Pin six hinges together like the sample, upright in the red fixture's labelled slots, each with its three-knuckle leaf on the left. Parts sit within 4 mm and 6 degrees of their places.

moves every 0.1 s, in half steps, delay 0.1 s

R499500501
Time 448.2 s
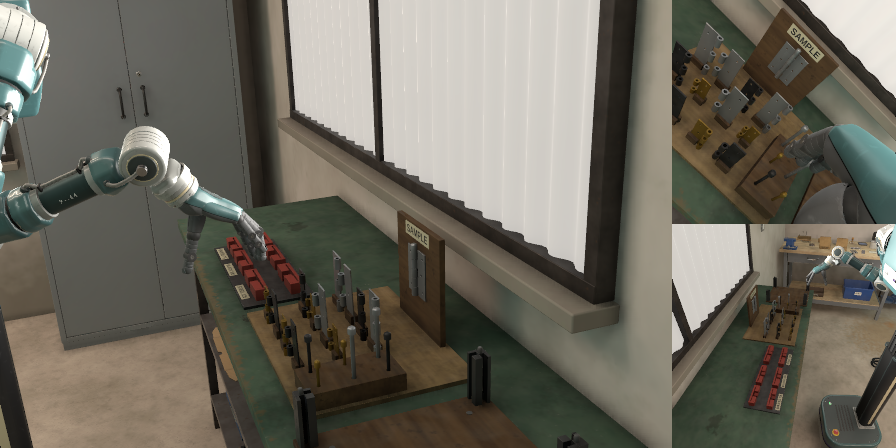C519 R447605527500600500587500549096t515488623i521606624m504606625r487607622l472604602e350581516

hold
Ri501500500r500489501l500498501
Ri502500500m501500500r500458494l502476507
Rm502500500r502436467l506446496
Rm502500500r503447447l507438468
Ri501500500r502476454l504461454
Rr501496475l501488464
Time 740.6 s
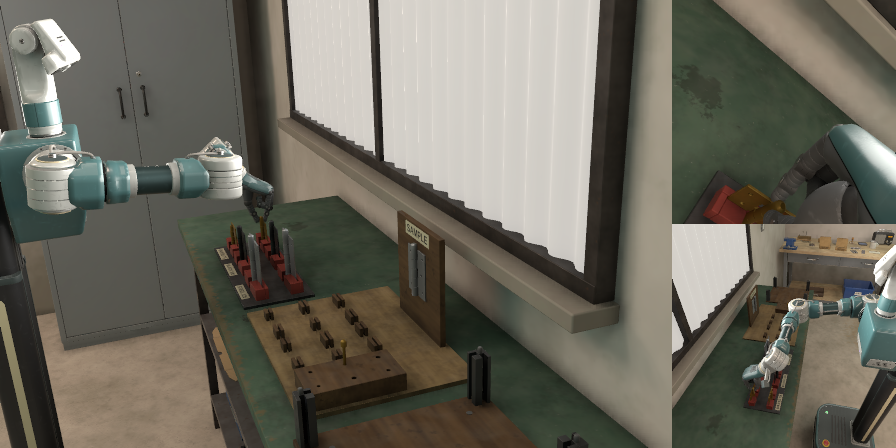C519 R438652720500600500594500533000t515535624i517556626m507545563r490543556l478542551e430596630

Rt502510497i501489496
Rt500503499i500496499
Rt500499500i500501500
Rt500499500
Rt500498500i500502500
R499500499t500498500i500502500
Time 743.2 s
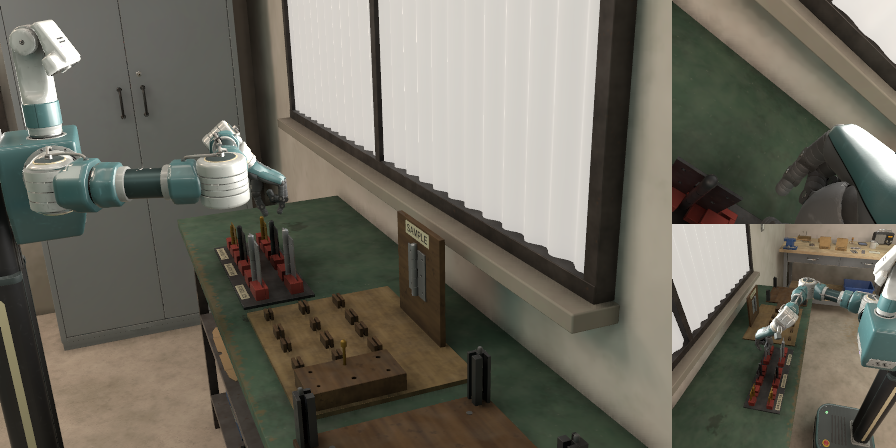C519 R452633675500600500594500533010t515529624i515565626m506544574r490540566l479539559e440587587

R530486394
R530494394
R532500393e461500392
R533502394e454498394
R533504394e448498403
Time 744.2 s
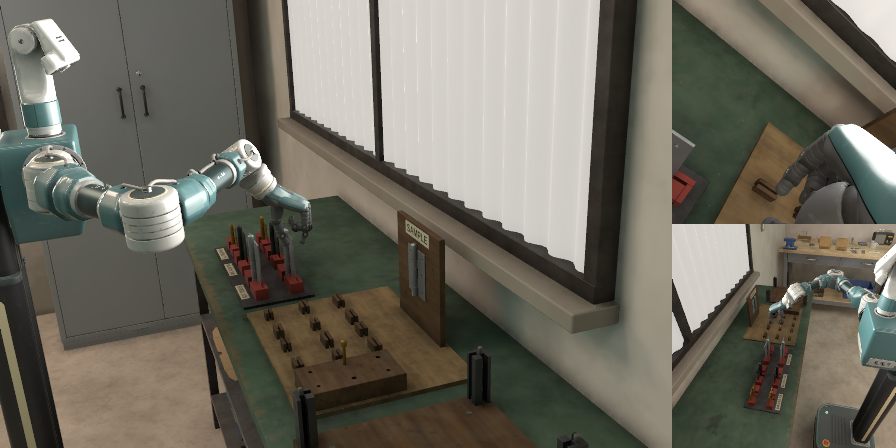C519 R471633616501600500594500533010t515529624i515565626m506544574r490540566l479539559e415588531

R530510394
R532510393
R532508393500500500500
R532510393
R530508394
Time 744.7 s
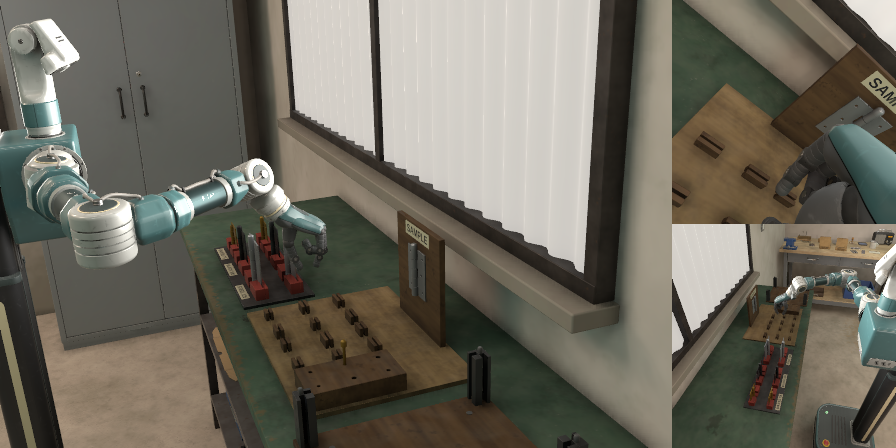C519 R479636591500600500594500533010t515529624i515565626m506544574r490540566l479539559e402588521

R530510394
R530508394500500500500
R532508393
R532508393
R530510394
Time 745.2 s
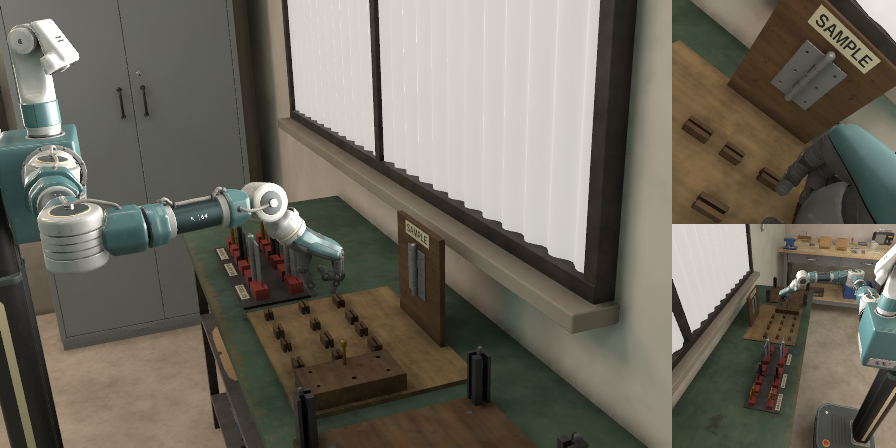C519 R488639560500600500594500533010t515529624i515565626m506544574r490540566l479539559e392587515

R530510397
R526516407
R523520423
R512526451
R506524476
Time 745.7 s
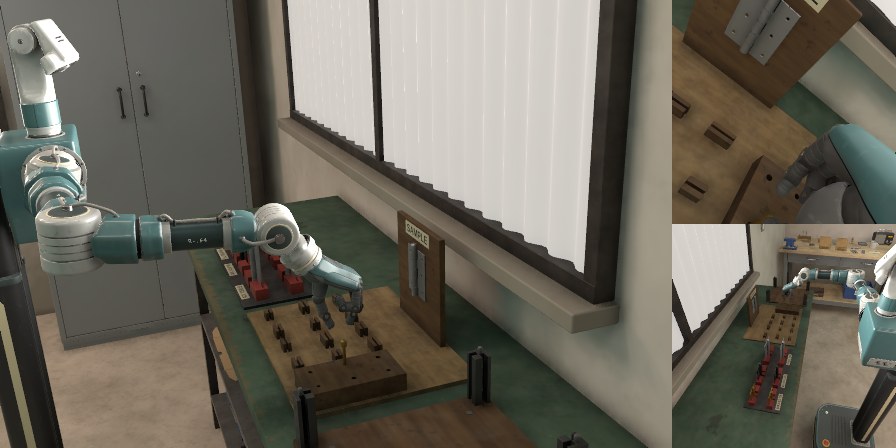C519 R495643539500600500594500533010t515529624i515565626m506544574r490540566l479539559e391588515

R500516494
R497506500
hold
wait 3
R497496503
R496496504
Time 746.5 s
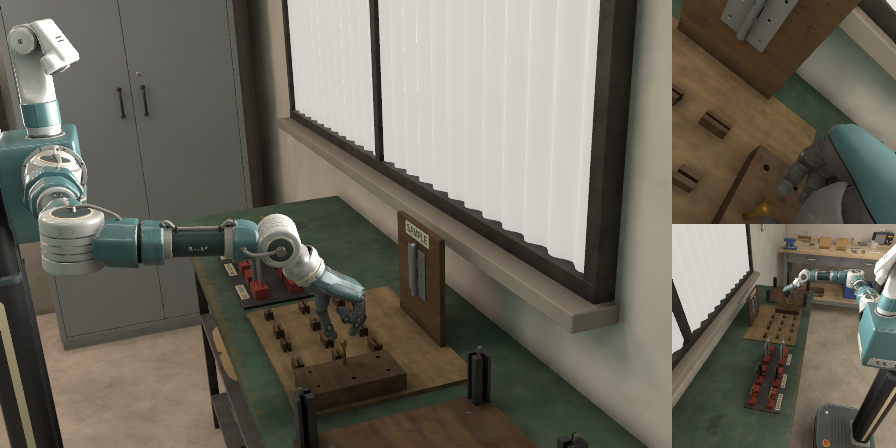C519 R495646537500600500594500533010t515529624i515565626m506544574r490540566l479539559e392588515

hold
hold
hold
R497512503
R497524503
R497528503
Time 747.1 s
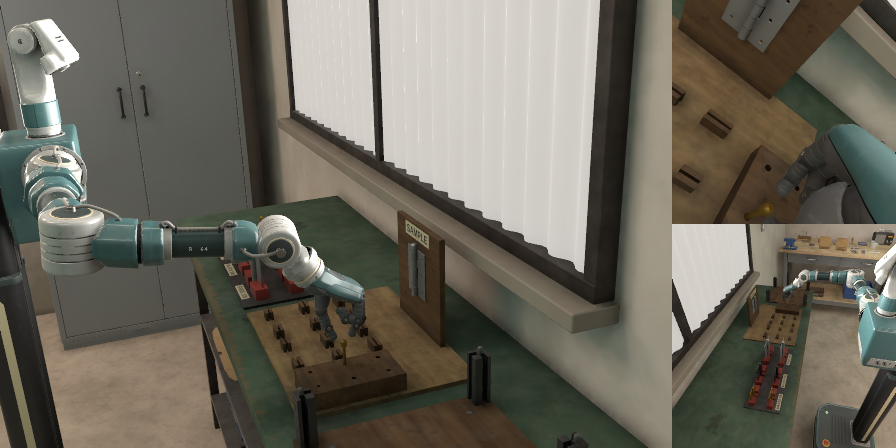C519 R495648538500600500594500533010t515529624i515565626m506544574r490540566l479539559e392588515

R496520502
R496510502
hold
hold
Rt500502500i500496500
Rt500504500i501494500
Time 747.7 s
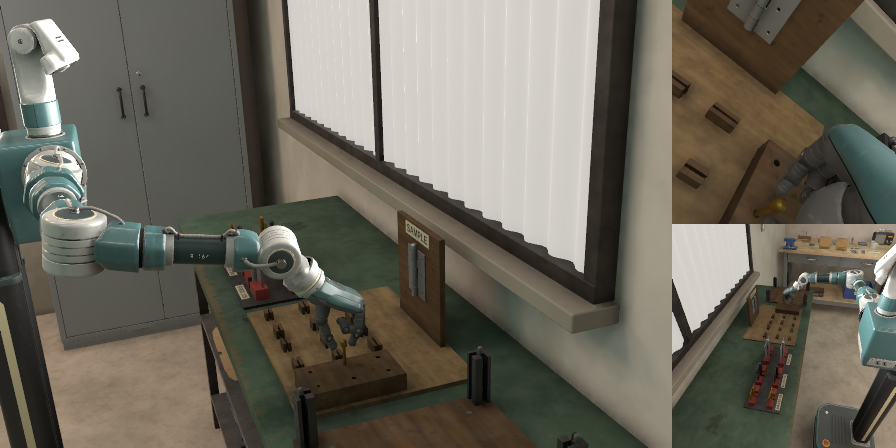C519 R495651538500600500594500533010t515529624i515565626m506544574r490540566l479539559e392589515

Rt500504500i501494500
Rt500504500i501493500
Rt500504500i501494500
Rt500504500i501493500
Rt500501500i500496499
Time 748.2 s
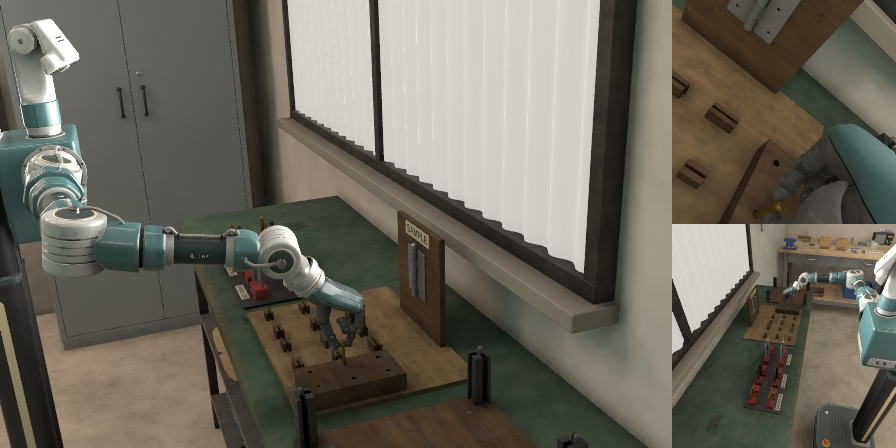C519 R495651538501600500594500533002t515534625i516557627m506544574r490540566l479539559e392589515

Rt500507497i501491496m500500498r500500499l500500499
Rt501512496i502485494m500500497r500500497l501500497
Rt502515495i503485493m500500497
Ri503484494m500500497r500500497
Rt502515495m500500497r500500497l501501497
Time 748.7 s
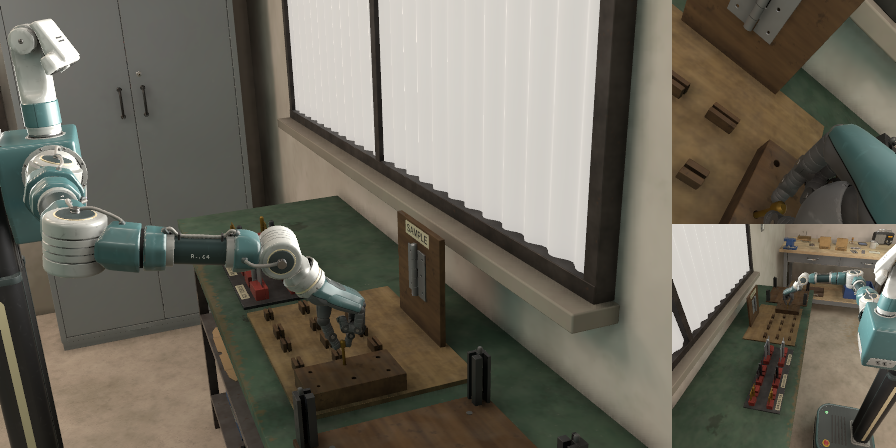C519 R495651538500600500594500533000t515535624i517556626m506544571r490540563l479539557e392589515

Rm500500497
Rm500500497r500500497
Rt502514496m500500497r500500497l500500498
R497496503
R497482503m500500497r499501497l500500498
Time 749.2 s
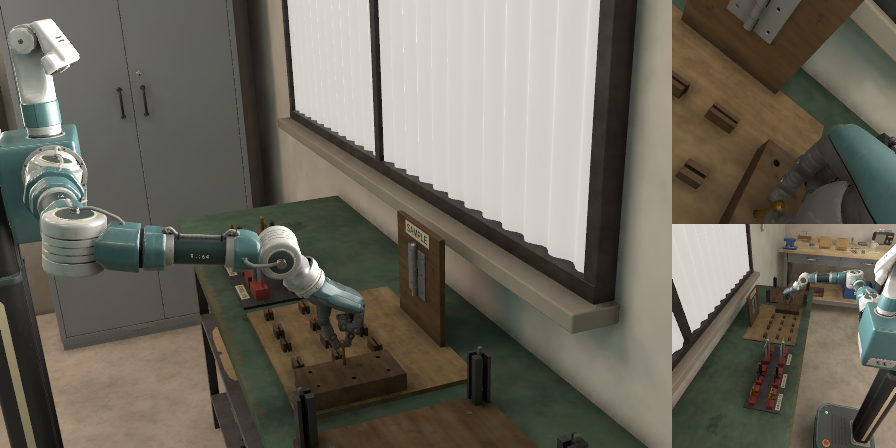C519 R495651538500600500594500533000t515535624i517556626m506544567r491540559l479540553e392589515

R497466503
R497454500
R497454503m500501498r500501499l500501499
R497460503500502503500
R497470503
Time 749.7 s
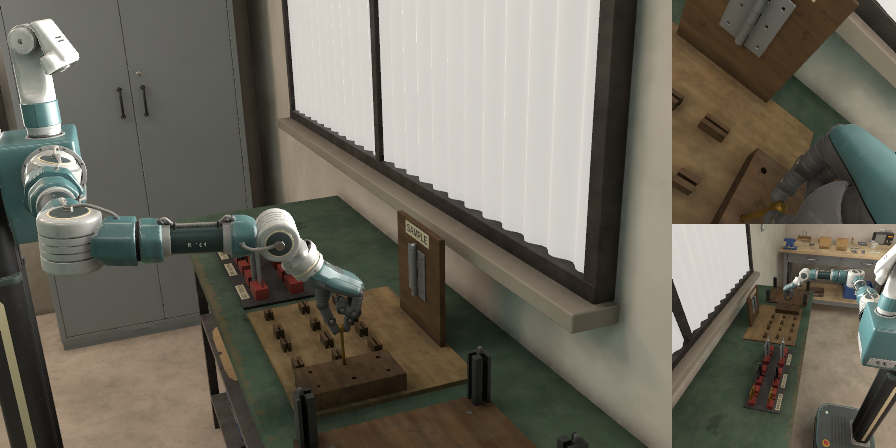C519 R495643538500600500595500533000t515535624i517556626m506545564r490541557l479540551e392588515

R499482501500500500500r500502499l500501499
hold
hold
hold
R488484519
R479468540
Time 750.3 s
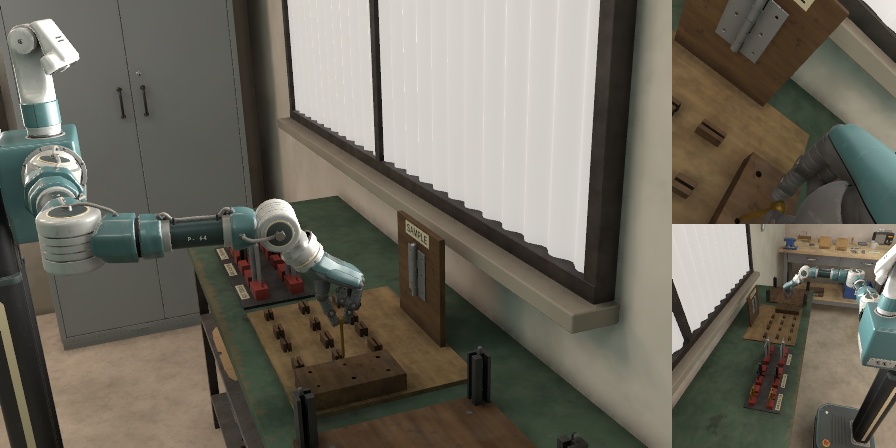C519 R495640538500600500595500532000t515535624i517556626m506545563r490543556l478542550e391588515

R467462571
R458466592
R453472606t503514495
R452476608
R452476608
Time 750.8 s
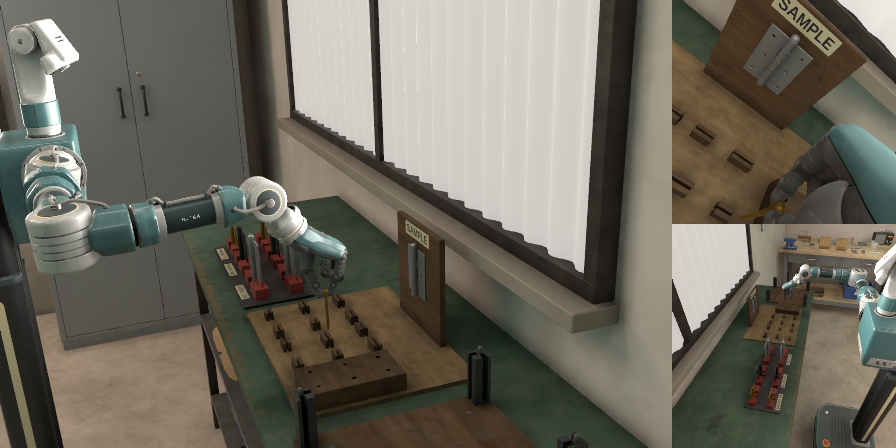C519 R487632556500600500595500532000t515535624i517556626m506545563r490543556l478542550e389587514

R452476608
R450474609
R450476609
R450476609e545500522
R452476608e552498529
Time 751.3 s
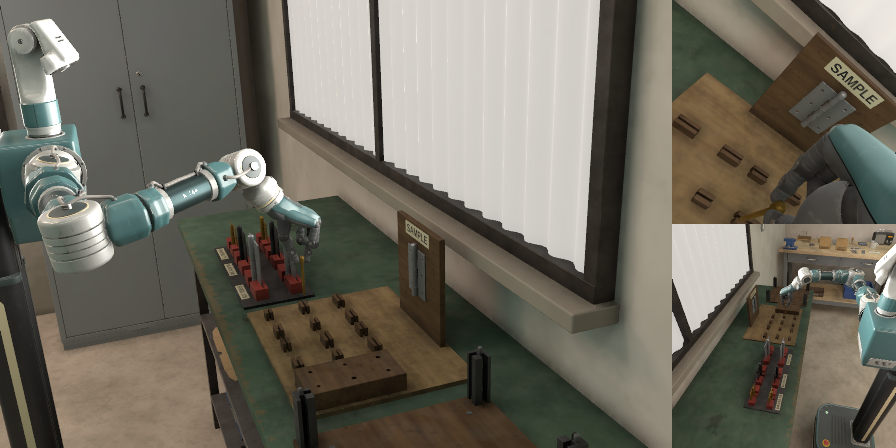C519 R475626584500600500595500532000t516535624i517556626m506545563r490543556l478542550e394587516

R452474608e556498536
R452476608e564502546
R450476609e568496553
R450476609499500501500
R452474608
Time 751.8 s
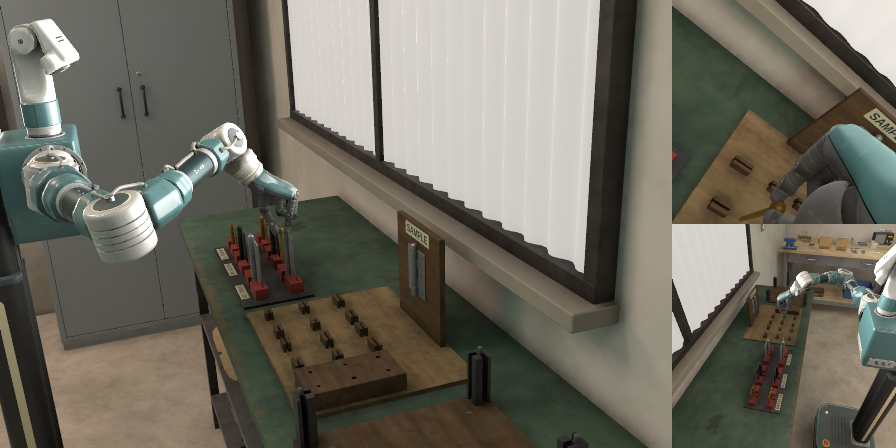C519 R463621611500600500595500532000t516535624i517556626m506545563r490543556l478542550e410587527

R452476608
R450476609e568486588
R450478609e564482598
R450482607e556478601
R453490604
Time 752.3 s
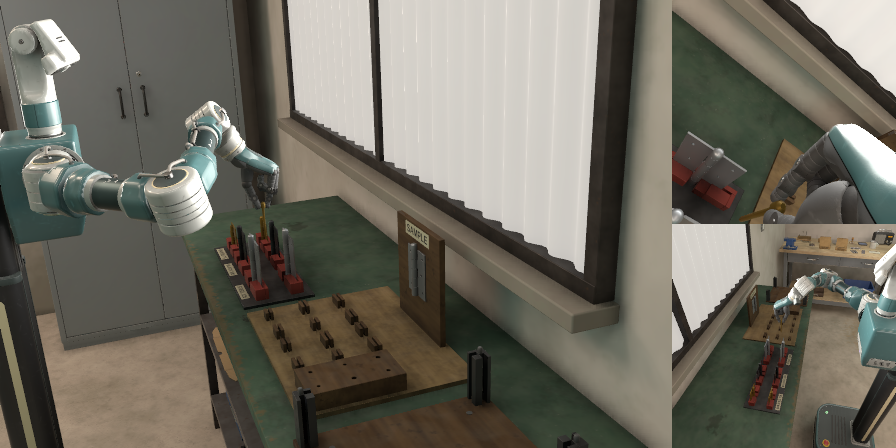C519 R450614642499600499595501532000t516535624i517556626m506545563r490543556l478542550e432582555

R458498592
R461502583
R458510586
R455516598
R453518606e513500613
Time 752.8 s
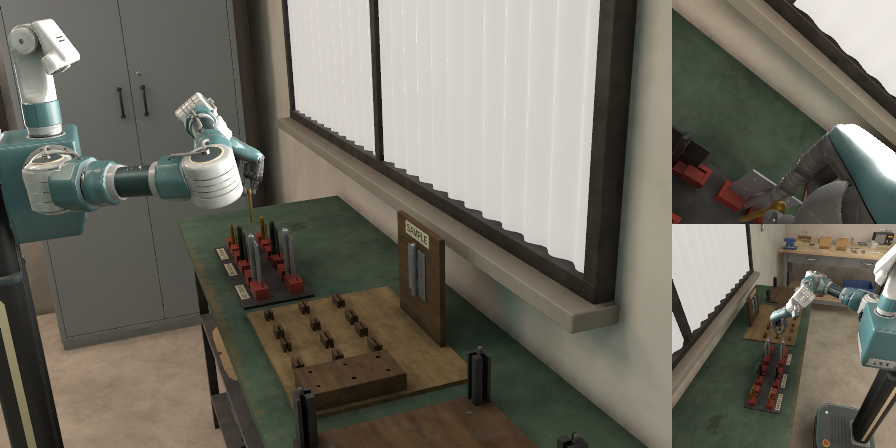C519 R440614663499600499595502532000t516535624i517556626m506545563r490543556l478542550e438581576

R450520609t504514496e503494617
R449520608e496496613
R450522607e487482608
R453524606e480482604
R453528604e474496601
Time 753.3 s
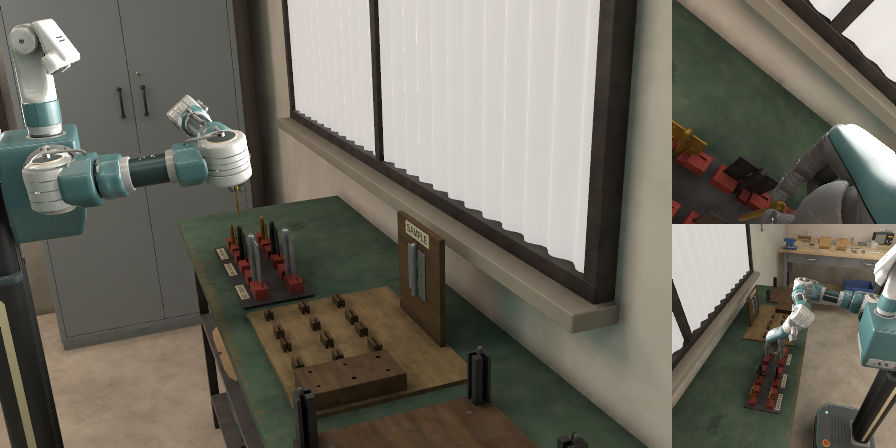C519 R427621693498600499595502532000t517535624i517556626m506545563r490543556l478542550e437578612

R455532595e471508593
R463534581t501514495e472504575
R474532555e479504549
R486528530e487506529
R492520512
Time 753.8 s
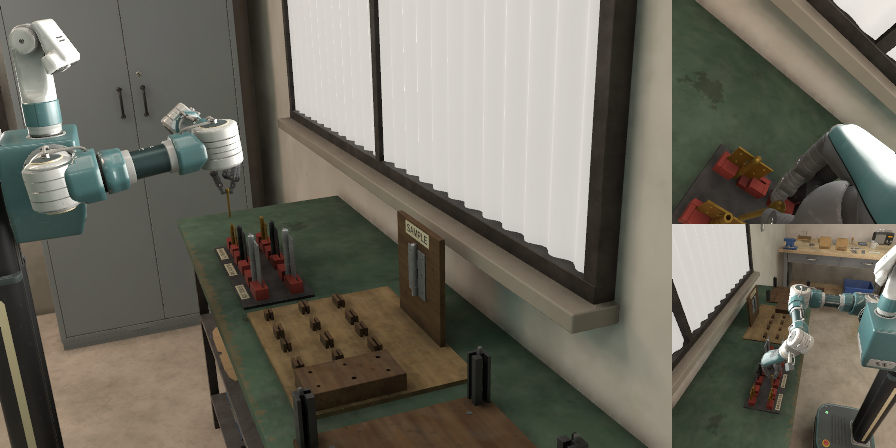C519 R418629713498600499595502532000t517535624i517556626m506545563r490543556l478542550e431579630

R497512503
R499508499
R499506499
hold
hold
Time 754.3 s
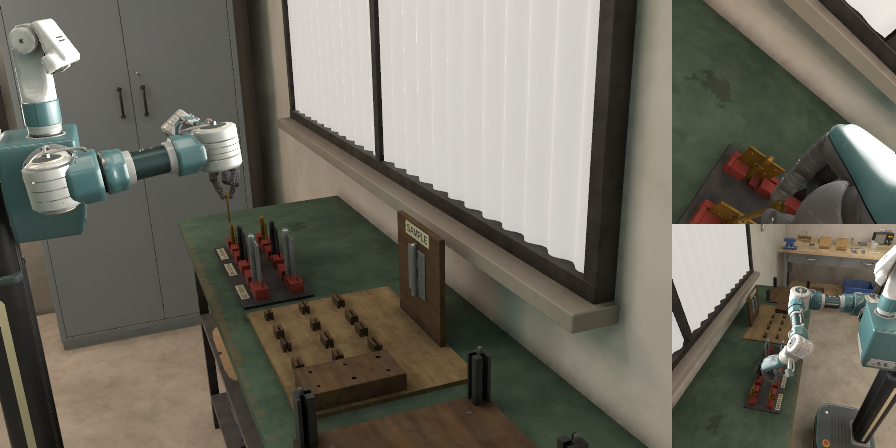C519 R418632714498600499595502532000t517535624i517556626m506545563r490543556l478542550e430580630

R497500500
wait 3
R499500499t500514495
hold
R500500497
R499500499
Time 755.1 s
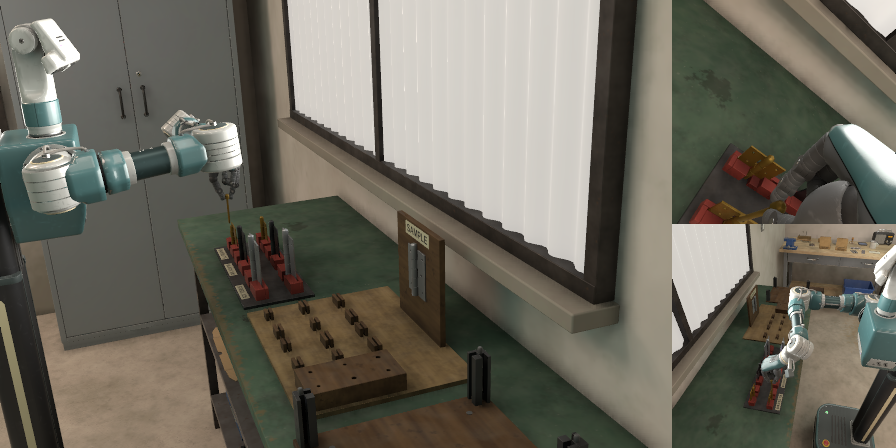C519 R418632714498600499595502532000t516535624i517556626m506545563r490543556l478542550e431580630

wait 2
R499500499
R500500497498498496500
R500500497497498494500
R500502497
hold
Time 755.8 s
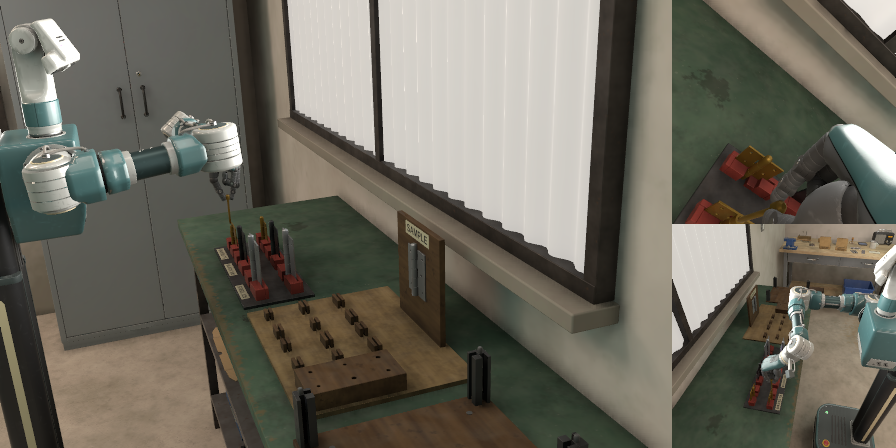C519 R418632713500600498594500533000t516535624i517556626m506545563r490543556l478542550e430580630

R501504499
R501506499
R501508499
R499506499
R499506499
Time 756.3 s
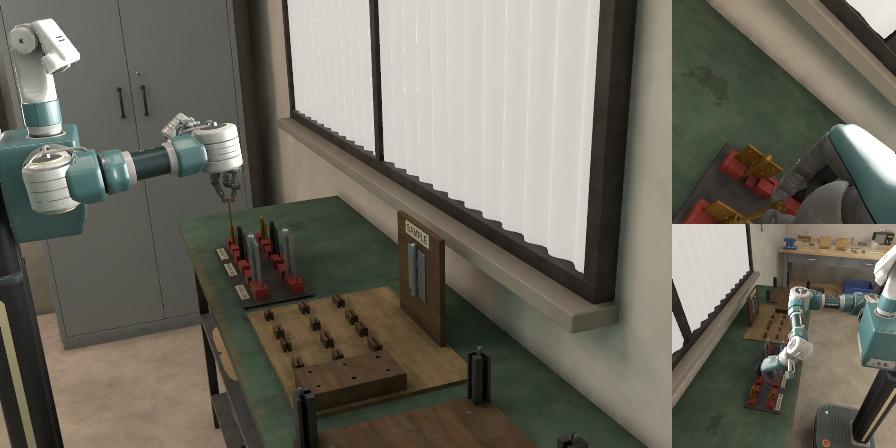C519 R419634713501600498594500533000t516535624i517556626m506545563r490543556l478542550e431581630

R497508500
R497510500
R496510502
R497510500
R497510500
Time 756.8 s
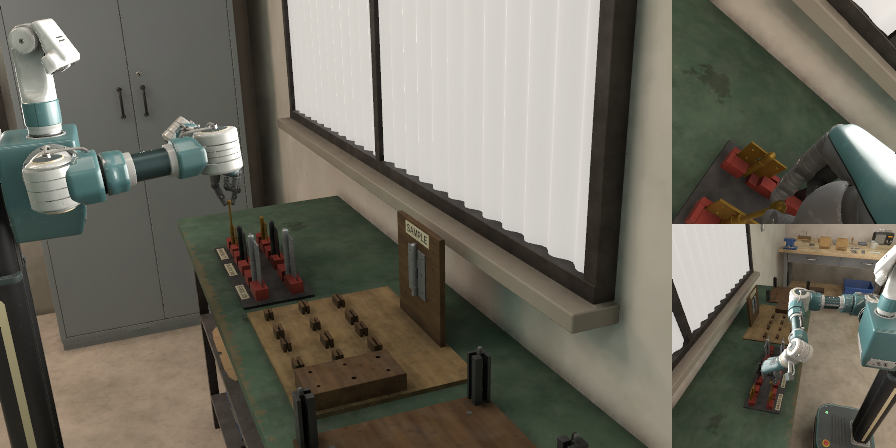C519 R419636713501600498594500533000t516535624i517556626m506545563r490543556l478542550e431583630

R497512500
R497512500
hold
R497502500
hold
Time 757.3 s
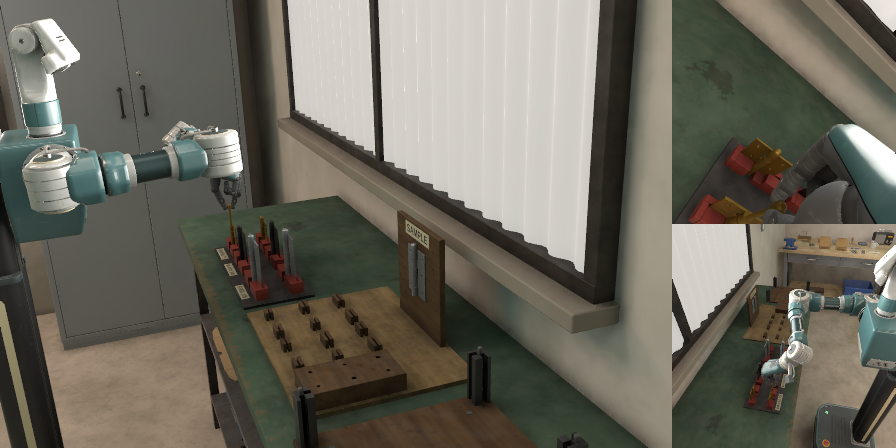C519 R419639713501600498594500533000t516535624i517556626m506545563r490543556l478542550e431584631

hold
hold
R499504499
R499508499
R497512500
R497512500
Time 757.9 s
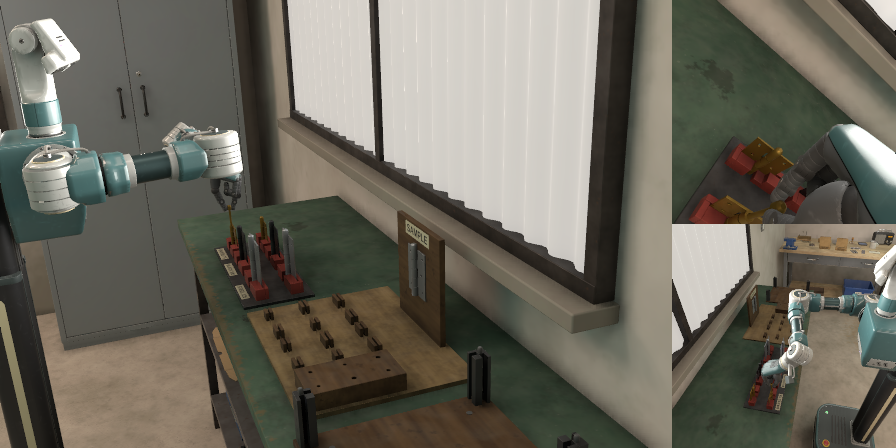C519 R418640713501600498594500533000t516535624i517556626m506545563r490543556l478542550e431585631

R497510500
R499510499
R497512500
R497512500e499528501
R499512501e501534496
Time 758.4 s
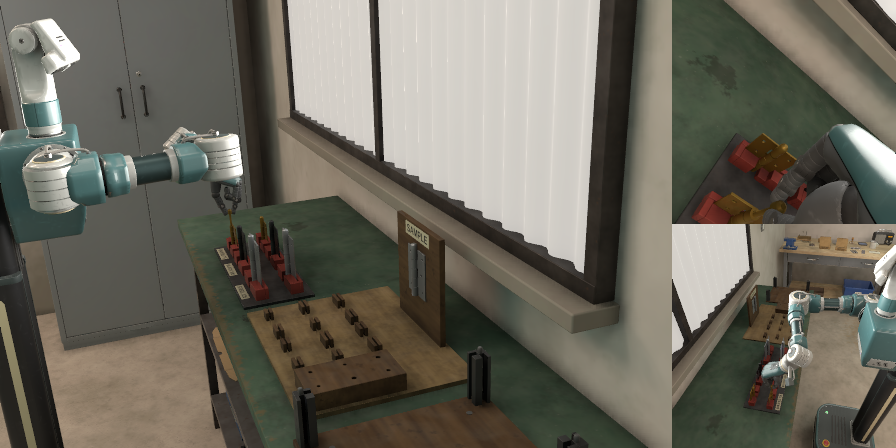C519 R418643713501600498594500533000t516535624i517556626m506545563r490543556l478542550e431586631

R499512499
R499512499
R499510499
R497508500
hold
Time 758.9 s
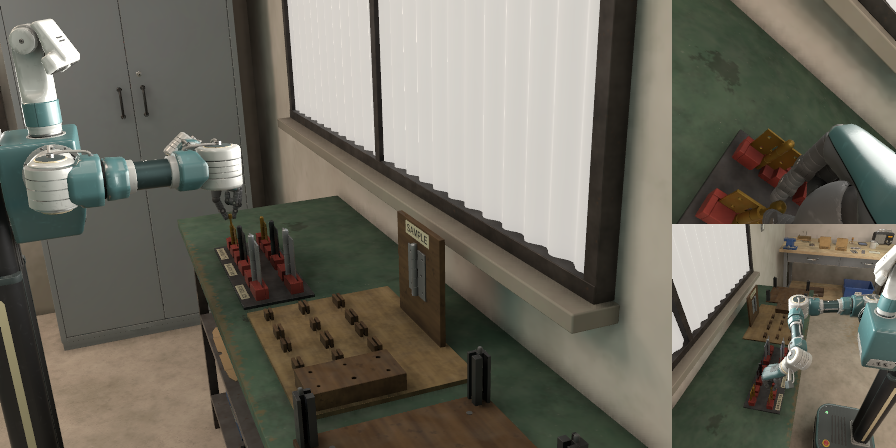C519 R418646713501600498594500533000t516535624i517556626m506545563r490543556l478542550e430591631

hold
hold
R500510500
R500522500e497530500
R500526500e497538497
R497520500e497534497
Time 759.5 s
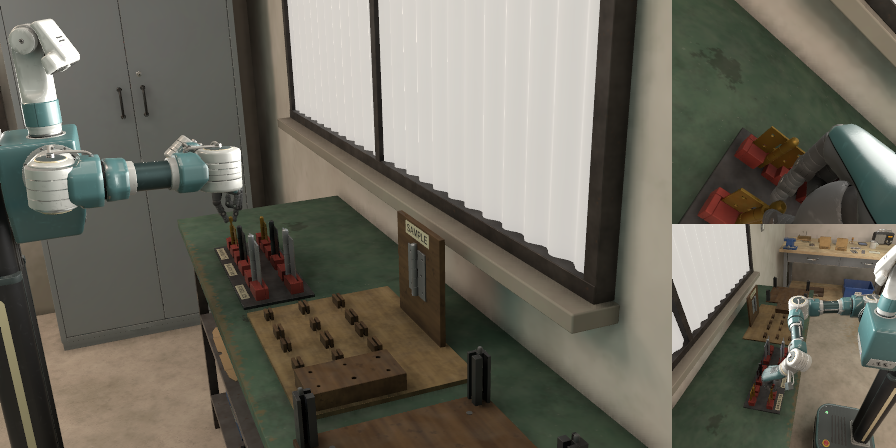C519 R418650713500600498594500533000t516535624i517556626m506545563r490543556l478542550e430596630

R497510500
hold
hold
Rt501510497i502488496
Rt500503499i500496499
Rt500499500i500501500
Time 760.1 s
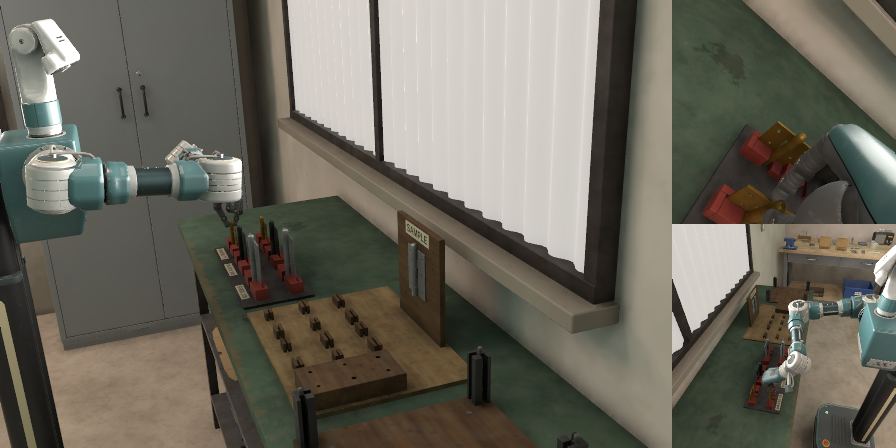C519 R419651713501600498594500533000t516535624i517556626m506545563r490543556l478542550e430598630

Rt500498500
Rt500498500i500501500
Rt500498500i500502500
Rt500495500i499507499m500500502r500499501l500499501
Rt499492500i498512498m500501504r500499502l500499503
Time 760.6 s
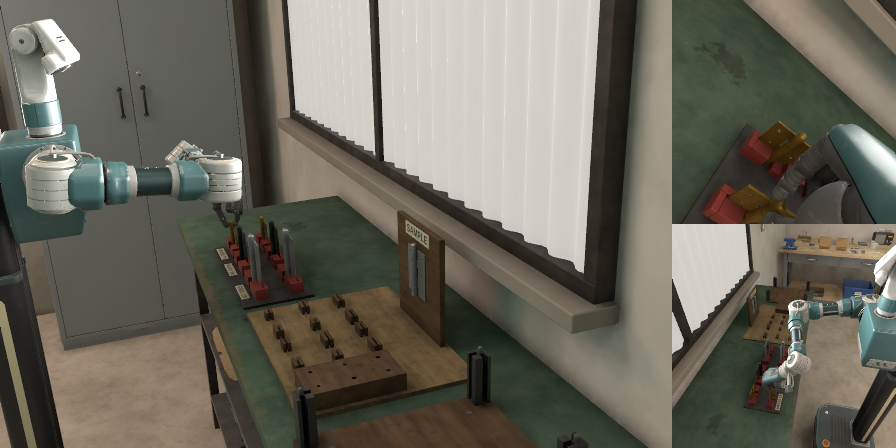C519 R418652713501600498594500533004t516532624i517559627m506545563r490543556l478542550e430598630

Rt499494500i498509499m500499506r500498506l501498506
Rt499497500i499504500m500497506r500499504l500500504
Rm500498506r500497504l500499502
Rm500500505r500498503l500500502
R499494499t500498500i500502500r500499503
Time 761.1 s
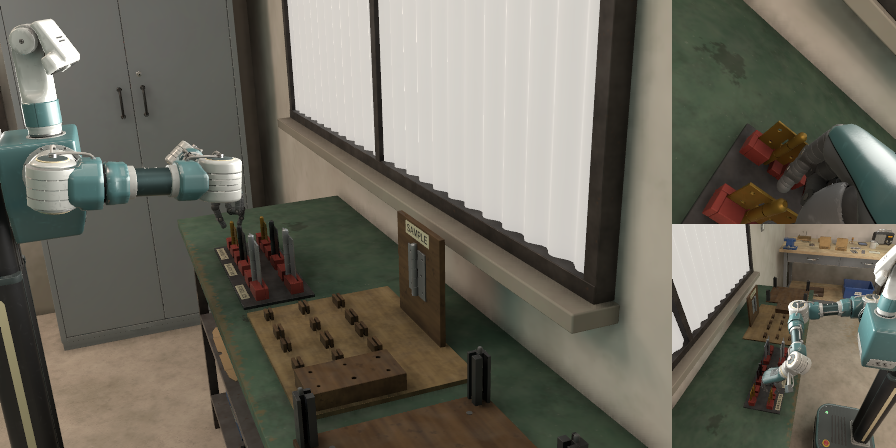C519 R418652713501600498594500533014t515526624i515568626m506543570r490541561l478540555e430598630

R499472499t500492500i500508500r500500502l500500503
R497446500t500487500i500513500m500500501r500500502l500500502
R499424501t500483500i500517500r500500502
R498414496t500482500i500518500r500501502l501499501e504438501
R496414477t500481500i500518500
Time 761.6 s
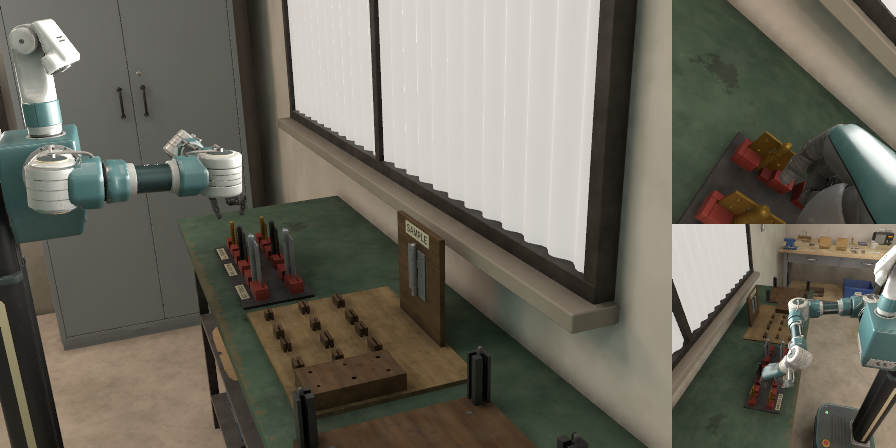C519 R419640713501600498594500533037t515512624i515583626m506544574r490539565l478540559e431590630

R494420454501500501500t500482500i500514500e514406464
R492432427t500485499i500513498e522416438
R490436408i500508498e520422426
R488444401e517432414
R488442401501502501500e507418411
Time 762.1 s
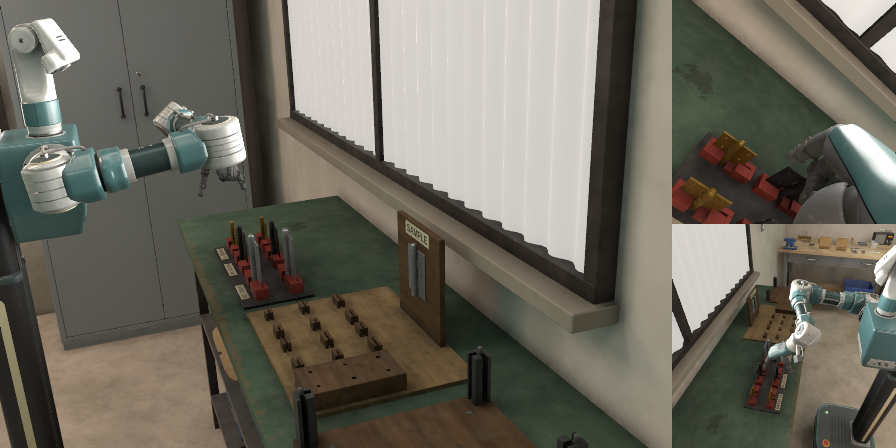C519 R417621697500600499594500533071t515488623i515605624m506543574r490540566l479539559e435570615

R487442403e504434408
R488444404e502454407
R490448411e497464412
R490454423e487452417
R491464442e485458434
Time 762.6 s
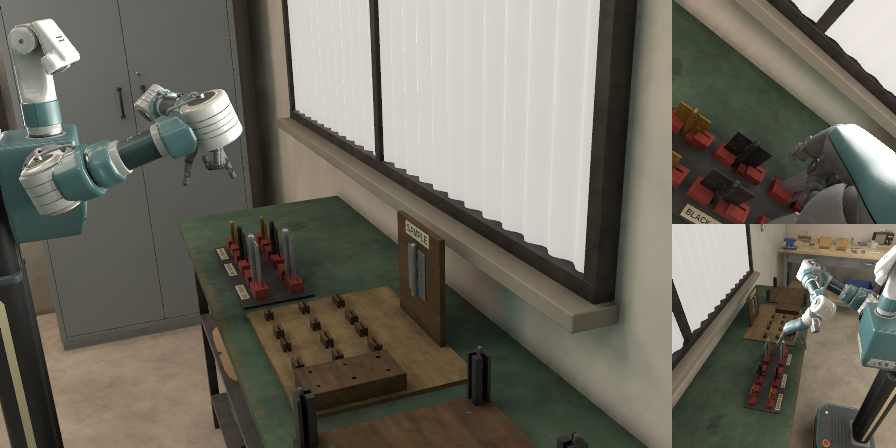C519 R415609675500600500595500533071t515488623i515605624m506543574r490540566l479539559e435559596

R492476462
R495490482
R498496496
R499498501500500500500
hold
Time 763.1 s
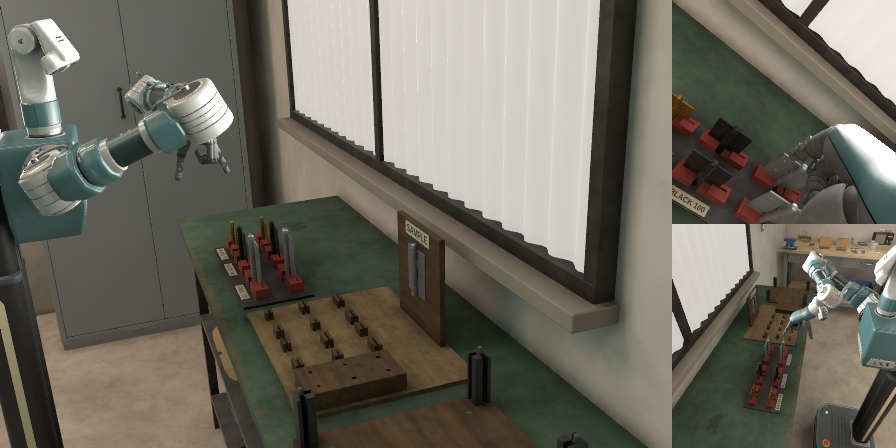C519 R414603666500600500595500533071t515488623i515605624m506543574r490540566l479539559e433553587

hold
hold
hold
hold
hold
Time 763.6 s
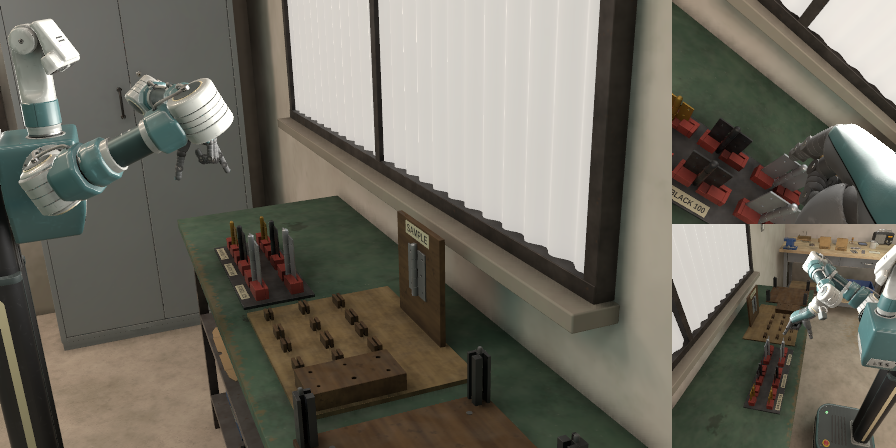C519 R414603666500600500595500533071t515488623i515605624m506543574r490540566l479539559e433553586

hold
hold
hold
hold
hold
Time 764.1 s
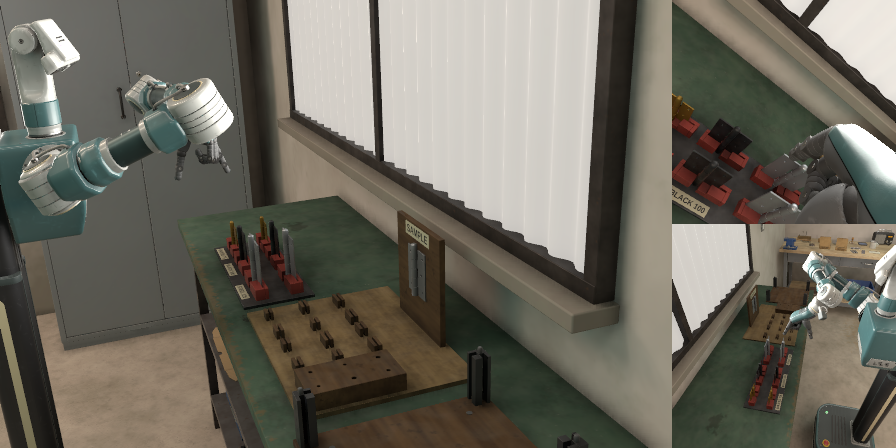C519 R414603666500600500595500533071t515488623i515605624m506543574r490540566l479539559e433553586

done
